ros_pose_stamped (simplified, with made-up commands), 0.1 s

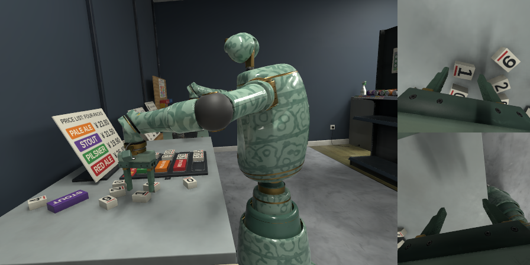R 397 -388 999, 0 0 -100, -99 -11 0, 85. L 492 385 896, 1 -1 -100, 99 -14 1, 68. Base. Camera 206 1041 1188, 12 -98 -18, -99 -11 -7
right_pose: {position: {x: 0.3972, y: -0.3885, z: 0.9990}, orientation: {x: 0.744, y: -0.668, z: 0.001, w: 0.001}}
right_gripper: {position: 0.0848}
left_pose: {position: {x: 0.4920, y: 0.3854, z: 0.8957}, orientation: {x: 0.755, y: 0.656, z: -0.001, w: 0.007}}
left_gripper: {position: 0.0684}
base: {forward: 0.0000, left: 0.0000, turn_left: 0.000}

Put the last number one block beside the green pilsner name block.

right_pose: {position: {x: 0.3972, y: -0.3886, z: 0.9990}, orientation: {x: 0.744, y: -0.668, z: 0.001, w: 0.001}}
left_pose: {position: {x: 0.4918, y: 0.3845, z: 0.8862}, orientation: {x: 0.755, y: 0.656, z: 0.000, w: 0.007}}
base: {forward: 0.0001, left: 0.0001, turn_left: 0.000}
